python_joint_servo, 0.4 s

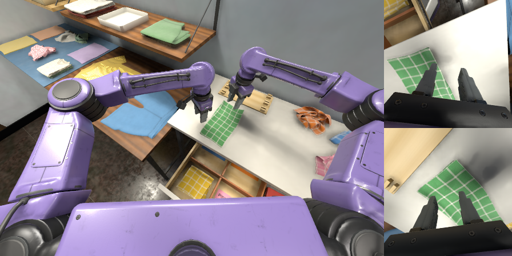R joints 107 46 73 92 -46 -101 -38, 543 -216 186, -1 4 -100, -92 -39 -1, 43. L joints 99 11 85 87 -49 -102 40, 471 -52 186, 1 -4 -100, 92 39 -1, 43. Torso joints 690. Base. Camera 119 -2 649, 53 -2 -85, -3 -100 0
right.servo_j([1.864, 0.806, 1.273, 1.612, -0.794, -1.755, -0.668])
right.gripper.move(0.043)
left.servo_j([1.735, 0.196, 1.476, 1.526, -0.857, -1.774, 0.701])
left.gripper.move(0.043)
torso.move(0.690)
base.move(0.000, 0.000, 0.000)

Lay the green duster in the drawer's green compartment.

right.servo_j([1.951, 0.915, 1.197, 1.779, -0.791, -1.699, -0.343])
left.servo_j([1.678, 0.152, 1.535, 1.410, -0.878, -1.815, 0.346])
